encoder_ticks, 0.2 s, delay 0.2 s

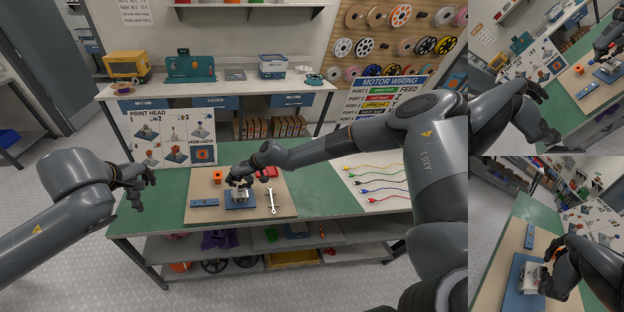R joints 91 62 -127 92 -11 15 101, 576 -141 103, 0 0 -100, 53 85 -1, 8, tips 17 29 107, 25 64 109, 6 43 75, -13 40 66. L joints 26 63 -29 142 42 -87 57, 482 158 263, 0 0 -100, -99 15 0, 69, tips 17 -4 124, 27 -89 125, 6 -90 125, -13 -40 66. Torso joints 756. Camera 132 -19 667, 73 -17 -66, -22 -98 0
3085,2749,598,3095,1918,2222,3194,8,17,29,107,25,64,109,6,43,75,-13,40,66,2347,2766,1714,3669,2529,1058,2700,69,17,-4,124,27,-89,125,6,-90,125,-13,-40,66,756

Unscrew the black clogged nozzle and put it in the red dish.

3215,2685,465,3321,2257,1695,3441,8,17,29,107,26,64,109,6,43,75,-13,40,67,2348,2765,1709,3668,2524,1058,2701,69,17,-4,124,28,-89,125,6,-90,125,-13,-40,66,758
